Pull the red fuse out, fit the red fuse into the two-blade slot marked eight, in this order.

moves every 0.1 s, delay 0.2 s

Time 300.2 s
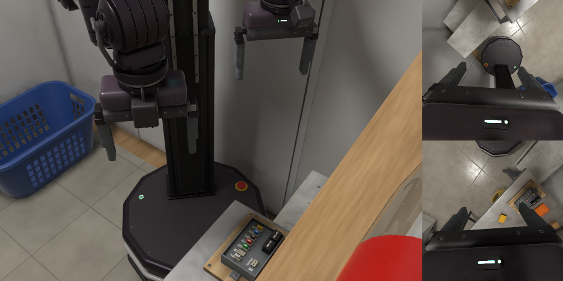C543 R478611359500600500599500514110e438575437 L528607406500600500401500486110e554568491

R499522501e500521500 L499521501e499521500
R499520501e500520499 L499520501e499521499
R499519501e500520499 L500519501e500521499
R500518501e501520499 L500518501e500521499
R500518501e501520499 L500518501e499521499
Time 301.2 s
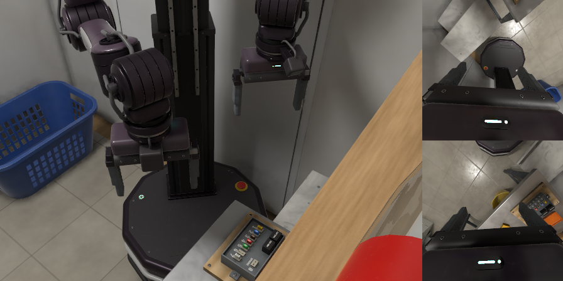C543 R478629359500600500599500514110e438595437 L527625406500600500401500486110e554588491

hold
R502501500497500502460
R505501499494500504460
R509500497491500506460
R513501496489500508500
R518503495488500509460
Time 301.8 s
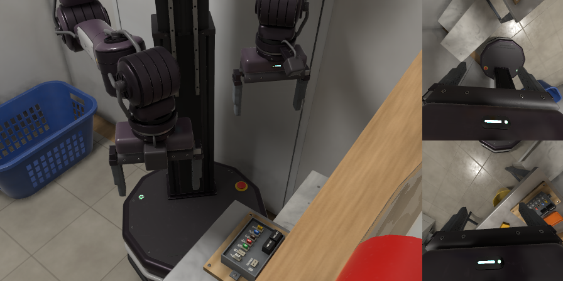C543 R479630358496600494599505514110e432594434 L527625406500600500401500486110e554588491

R522503494488500509460
R523503494488499510460
R523503494488496510460
R523502493492487512466
R523502493497477515500
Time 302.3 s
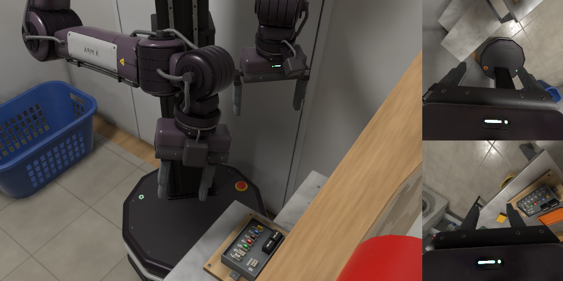C543 R490632355478593471596527512043e426589415 L527625406500600500401500486110e554588491

R523502494504468517500
R523502494511461519500
R523502493514457519500
R523502493515457519500
R499499501500500500500
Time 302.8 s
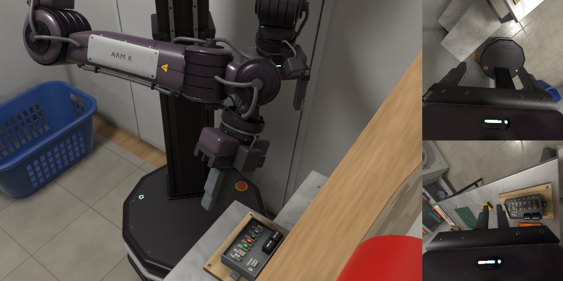C543 R503633351470586460563550560016e438584406 L527625406500600500401500486110e554587491

hold
hold
hold
hold
R501501500
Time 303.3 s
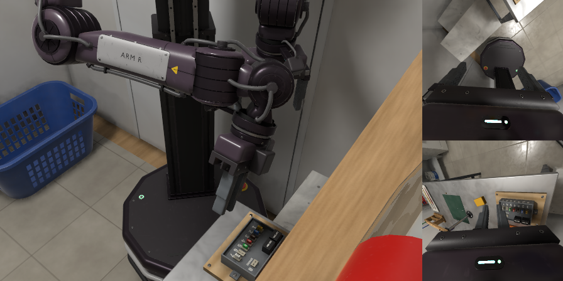C543 R504633350470587460555550567016e438584406 L527625406500600500401500486110e554587491

R503503499
R506506498
R511511497501498501500
R515516495502494502500
R518518494503490504500
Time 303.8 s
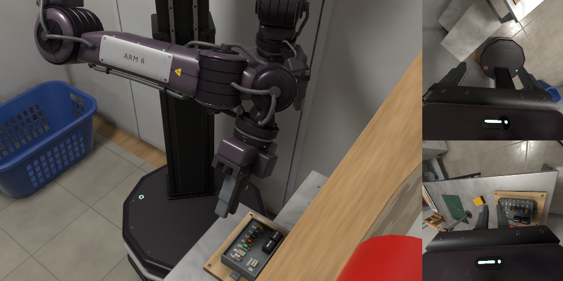C543 R507636349470587460555550567016e442583404 L527625406500600500401500486110e554587491

R518517494504486506500
R514514495506484507500
R510510497507482508500
R505505499509474511500
R500501501511466515500
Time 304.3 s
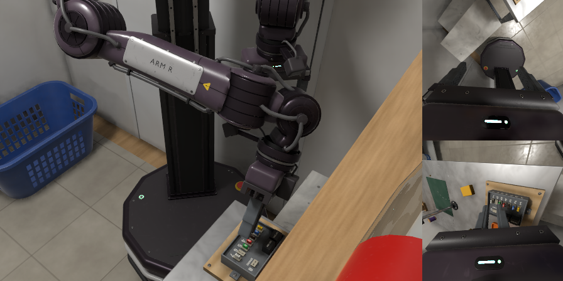C543 R516645346469587460532549581016e453577401 L528625406500600500401500486110e554587491

R499499501513460517500
R499499501515457519500
R499499500515457520500
R499499501514460519500
R499499501512468515500
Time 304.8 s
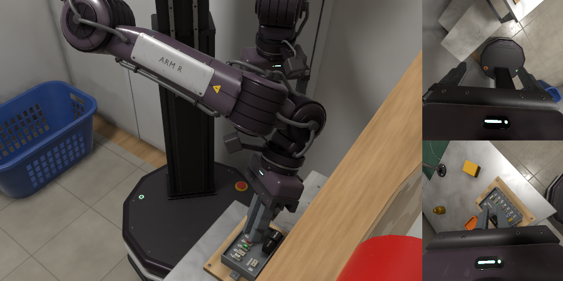C543 R517646346470587460457526586016e457573397 L527625406500600500401500486110e554587491

R499499501508477511500
R499499501504488506500
hold
hold
hold
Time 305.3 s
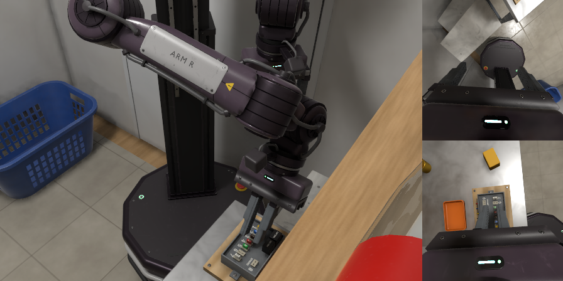C543 R517646346470586460420500560016e460569395 L528625406500600500401500486110e554587491

hold
R498499502
hold
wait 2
R498502502
R497506503
